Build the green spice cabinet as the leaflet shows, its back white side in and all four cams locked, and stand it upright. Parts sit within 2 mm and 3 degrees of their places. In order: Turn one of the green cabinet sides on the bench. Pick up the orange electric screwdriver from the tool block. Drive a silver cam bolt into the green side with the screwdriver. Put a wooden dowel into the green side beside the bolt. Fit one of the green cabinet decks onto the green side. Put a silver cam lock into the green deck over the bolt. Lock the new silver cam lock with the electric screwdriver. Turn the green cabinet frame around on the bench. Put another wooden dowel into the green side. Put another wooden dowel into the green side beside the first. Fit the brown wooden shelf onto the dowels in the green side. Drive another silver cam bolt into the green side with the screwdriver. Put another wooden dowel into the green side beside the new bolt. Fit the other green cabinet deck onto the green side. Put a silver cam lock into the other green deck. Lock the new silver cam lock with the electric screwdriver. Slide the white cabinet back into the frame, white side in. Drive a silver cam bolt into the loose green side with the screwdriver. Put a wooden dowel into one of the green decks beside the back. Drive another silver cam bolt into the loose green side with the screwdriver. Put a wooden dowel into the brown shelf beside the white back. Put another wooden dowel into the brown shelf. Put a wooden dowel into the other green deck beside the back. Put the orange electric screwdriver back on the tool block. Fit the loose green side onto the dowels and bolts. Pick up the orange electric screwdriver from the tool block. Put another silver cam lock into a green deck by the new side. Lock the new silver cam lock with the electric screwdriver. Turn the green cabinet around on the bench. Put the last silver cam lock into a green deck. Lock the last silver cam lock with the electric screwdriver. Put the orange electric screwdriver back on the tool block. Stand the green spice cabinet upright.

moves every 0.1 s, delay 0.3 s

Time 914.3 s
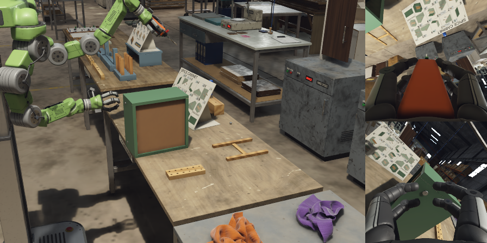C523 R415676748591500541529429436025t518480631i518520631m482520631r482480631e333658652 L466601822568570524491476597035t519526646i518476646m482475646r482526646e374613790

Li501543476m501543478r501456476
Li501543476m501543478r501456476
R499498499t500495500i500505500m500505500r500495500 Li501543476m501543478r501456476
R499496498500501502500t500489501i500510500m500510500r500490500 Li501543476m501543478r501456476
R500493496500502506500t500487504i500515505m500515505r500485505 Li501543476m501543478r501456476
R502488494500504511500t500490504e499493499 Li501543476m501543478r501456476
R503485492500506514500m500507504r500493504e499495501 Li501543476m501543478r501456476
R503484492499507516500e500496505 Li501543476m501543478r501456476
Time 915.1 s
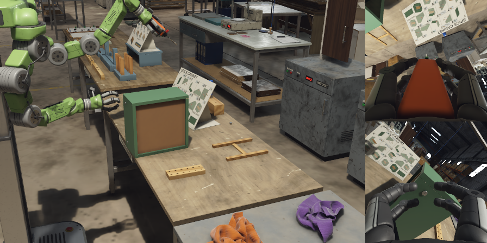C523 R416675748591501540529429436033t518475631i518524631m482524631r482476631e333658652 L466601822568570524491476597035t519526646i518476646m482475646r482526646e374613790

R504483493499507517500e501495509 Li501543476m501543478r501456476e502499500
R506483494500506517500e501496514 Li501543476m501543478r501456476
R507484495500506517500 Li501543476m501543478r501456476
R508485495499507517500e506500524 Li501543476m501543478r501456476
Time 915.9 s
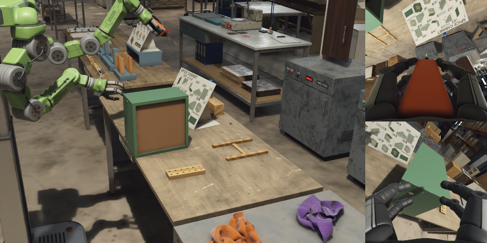C523 R421664742587543524546447429055t518465635i518535636m482536636r482464636e334654659 L466601822568570524491476597035t519526646i518476646m482475646r482526646e374614790

R515489500499507517500 Li501543476m501543478r501456476
R517491501499507517500e527487536 Li501543476m501543478r501456476
R519492502500507516500e532488536 Li501543476m501543478r501456476
R521493504500506516500 Li501543476m501543478r501456476
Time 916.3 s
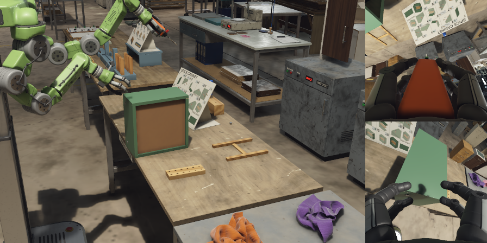C523 R426660742575565516552459425055t518465635i518536636m482536636r482464636e340650673 L466601822568570524491476597035t519526646i518476646m482475646r482526646e374614790

R522494505499506517500e539481533 Li501543476m501543478r501456476
R524494506499507517500 Li501543476m501543478r501456476
R525494507500507517500 Li501543476m501543478r501456476
R526496508500506516500 Li501543476m501543478r501456476
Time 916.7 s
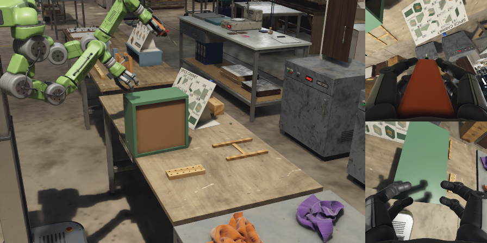C523 R434657743557581509553472420055t518465635i518536636m482536636r482464636e353644687 L466601822568570524491476597035t519526646i518476646m482475646r482526646e374614790

R528497508500506516500 Li501543476m501543478r501456476
R529498509500506516500 Li501543476m501543478r501456476
R529498510500506516500 Li501543476m501543478r501456476
R528499510500506515500 Li501543476m501543478r501456476
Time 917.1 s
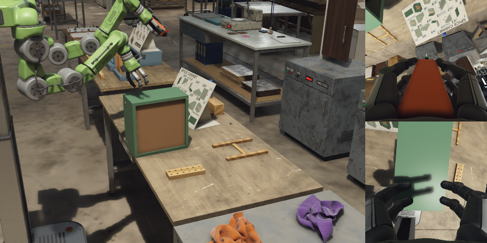C523 R445656746535594503550484415055t518465635i518536636m482536636r482464636e371632700 L466601822568570524491476597035t519526646i518476646m482475646r482526646e374614790

R524499508501506513500 Li501543476m501543478r501456476
R517499505501504509500 Li501543476m501543478r501456476
R509499502500502504500 Li501543476m501543478r501456476
R502500500500501501500 Li501543476m501543478r501456476
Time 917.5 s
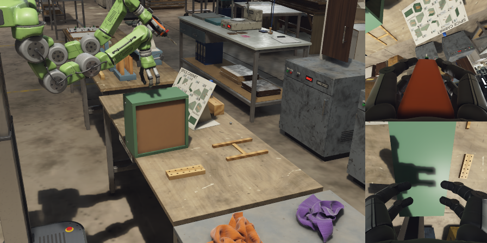C523 R458655751510599500544495411055t518465635i518536636m482536636r482464636e391617708 L466601822568570524491476597035t519526646i518476646m482475646r482526646e374614790

Li501543476m501543478r501456476
Li501543476m501543478r501456476
Li501543476m501543478r501456476
Li501543476m501543478r501456476
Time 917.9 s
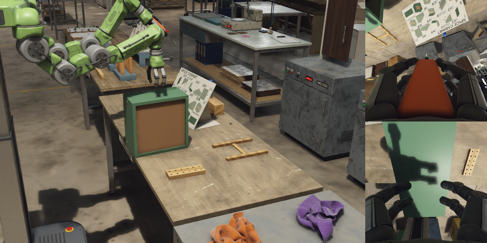C523 R463655753500600499541499409055t518465635i518536636m482536636r482464636e399610711 L466601822568570524491476597035t519526646i518476646m482475646r482526646e374614790

Li501543476m501543478r501456476
Li501543476m501543478r501456476
R498499498 Li501543476m501543478r501456476
Li501543476m501543478r501456476
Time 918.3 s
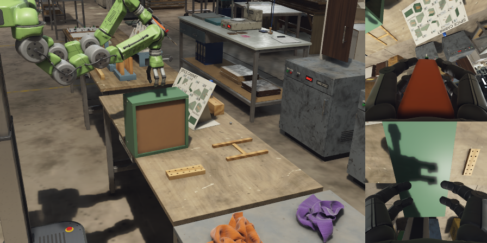C523 R463656752501600500541500409055t518465635i518536636m482536636r482464636e399610711 L466601822568570524491476597035t519526646i518476646m482475646r482526646e374614790

Li501543476m501543478r501456476
R498499498 Li501543476m501543478r501456476
Li501543476m501543478r501456476
L497506496501501502500i501543476m501543478r501456476
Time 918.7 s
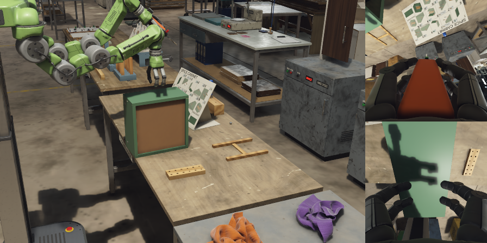C523 R463656752501600500541499409055t518465635i518536636m482536636r482464636e399610711 L466601822568570524491476597035t519526646i518476646m482475646r482526646e374614790

L495515492502502504500i501543476m501543478r501456476
L492531486504504508500i501543476m501543478r501456476
L489546480506506513500i501543476m501543478r501456476
L487556476507506515500i501543476m501543478r501456476
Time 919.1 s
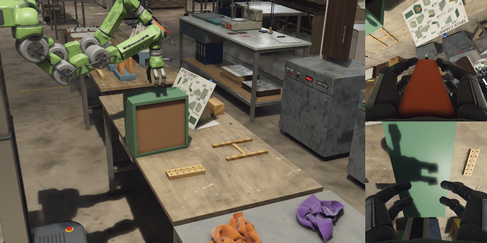C523 R463656752501600500541499409055t518465635i518536636m482536636r482464636e399610711 L466603821567571524493475596035t519526646i518476646m482475646r482526646e374614789

L487557476507506515500i501543476m501543478r501456476
L486557476507507515500i501543476m501543478r501456476
L485556477507508515500i501543476m501543478r501456476
L481556477507508516500i501543476m501543478r501456476
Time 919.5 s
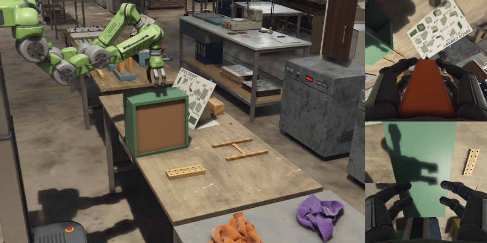C523 R463656752501600500541499409055t518465635i518536636m482536636r482464636e399610711 L461625813555580525506466594035t519526646i518476646m482475646r482526646e370624783

L476554478507508516500i501543476m501543478r501456476
L471551479508508516500i501543476m501543478r501456476
L468549479508509516500i501543476m501543478r501456476
L466548479508509517500i501543476m501543478r501456476
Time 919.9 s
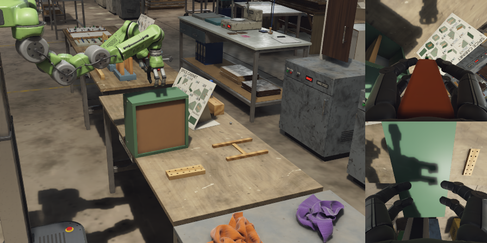C523 R463656752501600500541500409055t518465635i518536636m482536636r482464636e399610711 L453650804538588529526459588035t519526646i518476646m482475646r482526646e365634776

L465549480508509517500i501543476m501543478r501456476
L463547481508510517500i501543476m501543478r501456476
L461544483509510516500i501543476m501543478r501456476
L458539487509510516500i501543476m501543478r501456476
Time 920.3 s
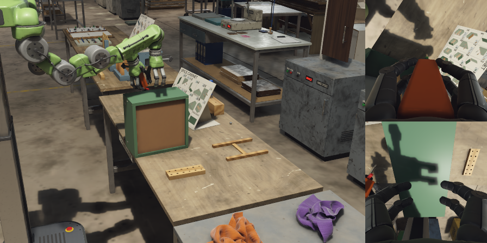C523 R463656752501600500541500409055t518465635i518536636m482536636r482464636e399610711 L439673795521591537547458577035t519526646i518476646m482475646r482526646e355644769

L456534490508510516500i501543476m501543478r501456476
L456530492508509515500i501543476m501543478r501456476
L457529492509509515500i501543476m501543478r501456476
L461525491509510514500i501543476m501543478r501456476
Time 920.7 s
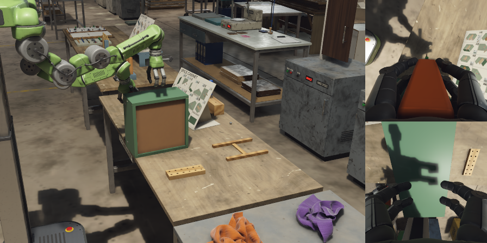C523 R463656752501600500541500409055t518465635i518536636m482536636r482464636e399610711 L421692789506588547568462562034t519526646i518476646m482475646r482526646e343652765

L465521490509511512500i501543476m501543478r501456476
L471514487510513510500t500469487i501543476m501543478r501456476
L477507482512516508500i501543476m501543478r501456476
L485498477513520506500i501543476m501543478r501456476
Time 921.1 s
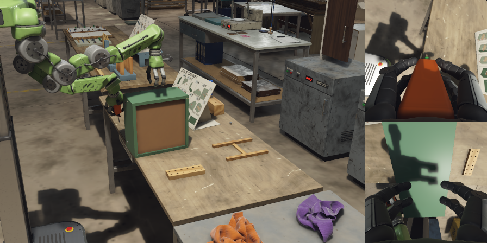C523 R463656752501600500541500409055t518465635i518536636m482536636r482464636e399610711 L403704786496581559584471546034t519526646i518476646m482475646r482526646e331656763

L491491473514523504500i501543476m501543478r501456476
L494486470515524502500i501543476m501543478r501456476
L495485469515524501500i501543476m501543478r501456476
L495483468515525500500i501543476m501543478r501456476
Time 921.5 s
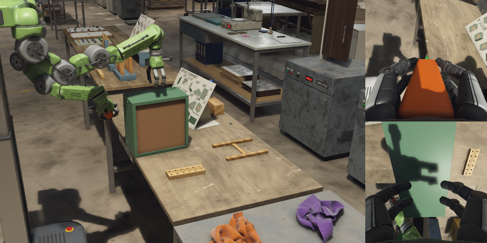C523 R463656752501600500541500409055t518465635i518536636m482536636r482464636e399610711 L395706778506568573595475515034t519526646i518476646m482475646r482526646e321658762

L493481467516525500500i501543476m501543478r501456476
L491480466517525499500i501543476m501543478r501456476
L490479464517526498500i501543476m501543478r501456476
L489479465516525497500i501543476m501543478r501456476
